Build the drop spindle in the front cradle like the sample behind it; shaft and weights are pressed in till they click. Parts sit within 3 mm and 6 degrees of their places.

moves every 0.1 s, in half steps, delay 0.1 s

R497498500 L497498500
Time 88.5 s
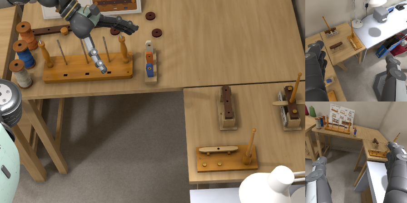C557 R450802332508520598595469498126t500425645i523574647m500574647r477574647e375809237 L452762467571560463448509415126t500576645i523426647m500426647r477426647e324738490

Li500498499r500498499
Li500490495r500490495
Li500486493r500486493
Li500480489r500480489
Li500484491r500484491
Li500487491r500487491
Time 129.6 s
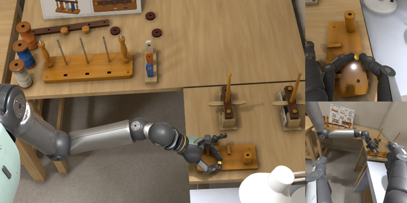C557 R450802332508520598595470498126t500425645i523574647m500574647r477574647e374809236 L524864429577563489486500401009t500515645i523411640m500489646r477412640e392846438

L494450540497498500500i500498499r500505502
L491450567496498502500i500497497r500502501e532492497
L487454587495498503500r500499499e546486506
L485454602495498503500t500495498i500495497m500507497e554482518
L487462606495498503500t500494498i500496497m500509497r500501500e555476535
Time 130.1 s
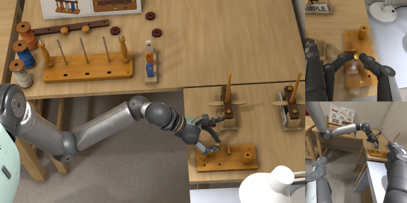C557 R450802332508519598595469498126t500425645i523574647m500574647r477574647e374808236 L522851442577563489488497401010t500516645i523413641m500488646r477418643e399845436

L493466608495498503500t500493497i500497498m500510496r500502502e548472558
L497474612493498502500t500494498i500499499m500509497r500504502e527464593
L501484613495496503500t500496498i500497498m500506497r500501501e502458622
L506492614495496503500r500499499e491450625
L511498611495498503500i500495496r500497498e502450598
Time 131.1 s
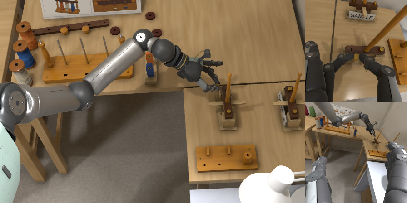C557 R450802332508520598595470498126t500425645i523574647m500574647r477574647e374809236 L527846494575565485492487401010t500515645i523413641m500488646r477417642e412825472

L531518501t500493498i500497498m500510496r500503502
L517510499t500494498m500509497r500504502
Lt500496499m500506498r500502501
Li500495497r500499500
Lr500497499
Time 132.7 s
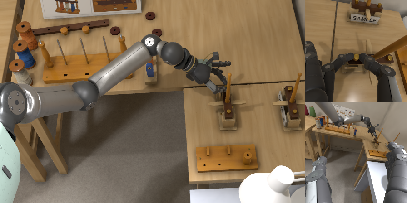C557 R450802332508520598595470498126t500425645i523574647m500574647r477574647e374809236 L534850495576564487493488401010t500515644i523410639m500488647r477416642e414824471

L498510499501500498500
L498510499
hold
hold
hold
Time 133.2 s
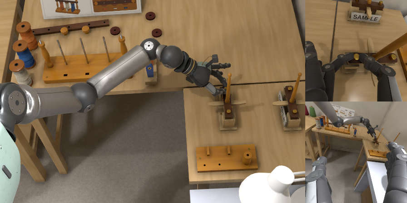C557 R450802332508520598595470498126t500425645i523574647m500574647r477574647e374809236 L534853495577562488493489401010t500515644i523410639m500488646r477416642e413826470

Lt500498500i500499499m500503499
Lt500501500i500499500m500501500
Lm500499500
L498496499i500499499
Lt500501500m500499500
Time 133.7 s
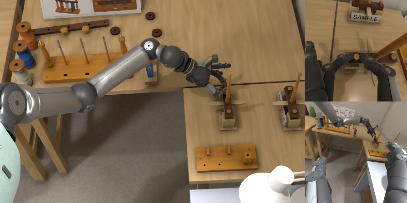C557 R450802332508520598595470498126t500425645i523574647m500574647r477574647e374809236 L534853495577562488493489401012t500516645i523410639m500487647r477416642e413826470

Lt500502500m500499500
L498492499506500500500m500498500
L498486499513500501500
L498486496514500502500i500496497m500497500r500493496
L498488496514500502500t500498500i500488490m500503500r500481487
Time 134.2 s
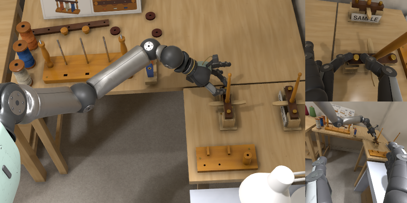C557 R450802332508520598595470498126t500425645i523574647m500574647r477574647e374809236 L534851494577563490493493400015t500518645i523410639m500485647r477416642e413826470

L497490497t500495500m500506500
Lm500506500
Lt500495500m500506500
Lt500495500m500506500
Lt500495500m500506500
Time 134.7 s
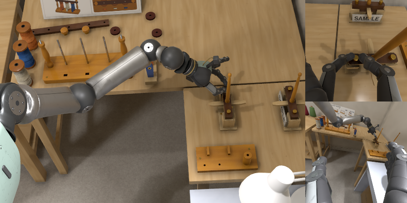C557 R450802332508520598595470498126t500425645i523574647m500574647r477574647e374809236 L534850494576564494493500400007t500514645i523398629m500490647r477398630e412826470

Lt500495500
Lt500495500
Lt500499500m500503499
L498500499501502498500t500490495i500501501m500517491r500501501
L498502499t500494497i500506505m500511495r500507506
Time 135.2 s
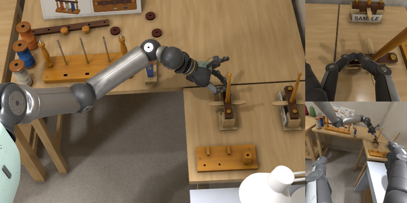C557 R450802332508520598595470498126t500425645i523574647m500574647r477574647e374809236 L534850494576564494493500400000t500509645i523398629m500494648r477397629e412826470

L497506500t500497498m500506497
L497514500t500498499i500506505m500505498r500507505
L496522499i500505504r500503502
L494532498500500503500i500505503m500504498r500502502
L491540498t500491496i500504503m500514493r500503502
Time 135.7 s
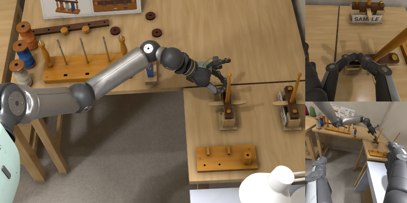C557 R449802332508520598595469498126t500425645i523574647m500574647r477574647e374809236 L534850494578563494492501400000t500509645i523404634m500496647r477405636e411827470

L490550496t500476486i500504503m500534476
L490556496t500464474i500503503m500547455r500503502
L488558495t500463472i500506504m500549451r500506504
Li500507504m500548452r500507504
L490556494i500506504r500507504
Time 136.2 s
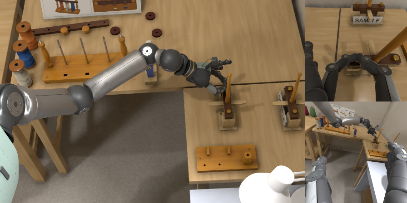C557 R449802331508519598595469498126t500425645i523574647m500574647r477574647e374809236 L534851495580560495493502400000t500507643i523410639m500497644r477409638e410827470

Li500506503r500506503
L490554494i500506503m500548453r500506503
L491540495i500503501r500506503
L492526493t500465474i500502501m500548454
L494510495t500475483i500495497m500538470r500496498
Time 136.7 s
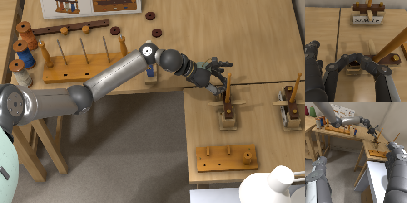C557 R449802332508519598595469498126t500425645i523574647m500574647r477574647e375809237 L534851495579561495493501400000t500507643i523419644m500497644r477419644e411827470

L494494495t500496496i500486492m500510493r500486492
L490482496t500512501m500487501r500482488
L486472498t500514502i500487491m500484501r500484489
L470468500i500489492r500488491
L449470503500498500500t500503502i500491493m500496502r500493495
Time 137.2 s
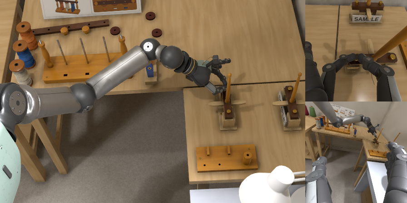C557 R450802332508520598595470498126t500425645i523574647m500574647r477574647e374809236 L533848494577564494492500400007t500514643i523406636m500489645r477405635e412826470

L428464500500496497500t500503501m500498501r500496497
L413456496500494494500t500505500m500496500
L407452493499490492500t500509500m500491500e434528493
L410452493499488492500t500511500m500489500e420518509
L424460492499490492500t500512500m500488500e421504523
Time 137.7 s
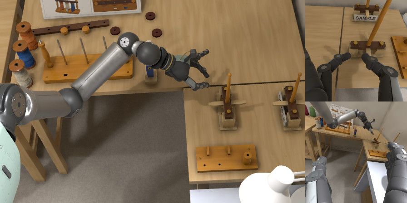C557 R450802332508520598595470498126t500425645i523574647m500574647r477574647e374809236 L514838494579561499498501400025t500522645i523398630m500480646r477397629e399832470

L446470495498494493500m500491500e436496524
L471484496498498496500t500506500e467496513
Le489498506
hold
hold
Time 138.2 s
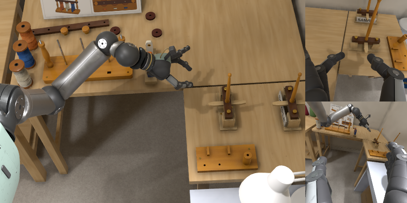C557 R450802332508520598595470498126t500425645i523574647m500574647r477574647e374809236 L502831493582557503503500400049t500534645i523398630m500468647r477397629e385833474

hold
hold
hold
hold
hold
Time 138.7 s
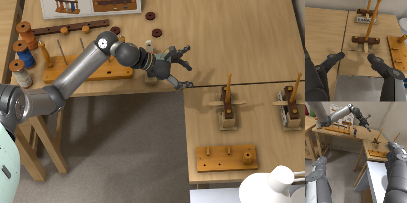C557 R450802332508520598595470498126t500425645i523574647m500574647r477574647e374809236 L502831493582557502503500400049t500534645i523398630m500467647r477397629e385833474

hold
hold
hold
hold
hold
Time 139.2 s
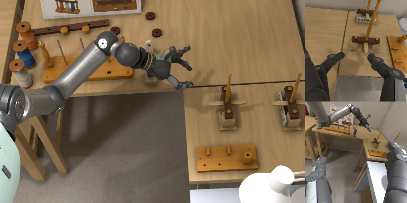C557 R450802332508520598595470498126t500425645i523574647m500574647r477574647e374809236 L502831493582557502503500400049t500534645i523398630m500467647r477397629e385833474

done
